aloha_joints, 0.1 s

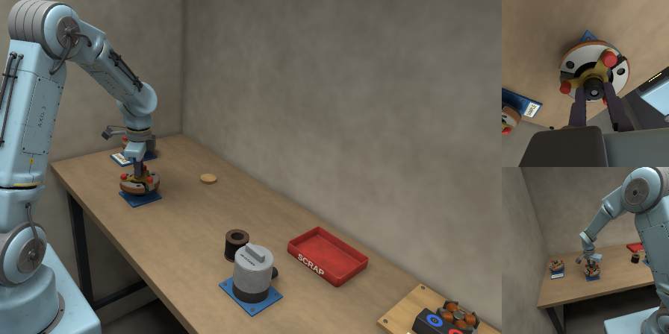R joints -34 22 -6 114 -10 52 52, 444 214 91, 0 0 -100, -65 -76 0, 24. Torso joints 431. Camera -22 -714 633, 62 64 -46, 75 -66 9
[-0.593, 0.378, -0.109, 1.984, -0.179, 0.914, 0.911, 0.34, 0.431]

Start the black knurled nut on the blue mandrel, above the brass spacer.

[-0.675, 0.386, -0.229, 1.985, -0.120, 0.915, 1.311, 0.00, 0.431]
